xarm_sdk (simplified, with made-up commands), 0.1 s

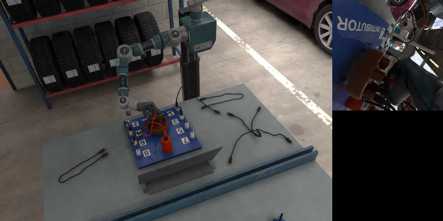R 481 -456 93, 90 31 -29, -33 94 -4, 3, tips 18 33 107, 18 58 109, 7 45 64, -10 42 57, -22 41 52. Base. Camera 1683 -716 1283, -71 19 -68, 34 94 -9
arm.set_servo_cartesian([481.3, -455.5, 93.1, -173.2, 72.8, -153.9])
arm.set_gripper_position(30)
arm.move_thumb(18.5, 33.1, 106.6)
arm.move_index(18.2, 58.2, 108.5)
arm.move_middle(6.6, 44.7, 64.0)
arm.move_ring(-10.2, 42.3, 57.0)
arm.move_little(-22.1, 41.3, 51.7)
base.move(0.0, 0.0, 0.0)

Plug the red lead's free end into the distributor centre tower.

arm.set_servo_cartesian([481.3, -454.7, 92.0, -172.8, 72.9, -153.5])
arm.set_gripper_position(93)
arm.move_thumb(17.5, 27.6, 106.6)
arm.move_index(17.2, 66.8, 107.4)
arm.move_middle(6.6, 43.7, 73.1)
arm.move_ring(-10.2, 40.2, 63.2)
arm.move_little(-21.6, 40.2, 56.3)
base.move(0.0, 0.1, 0.0)
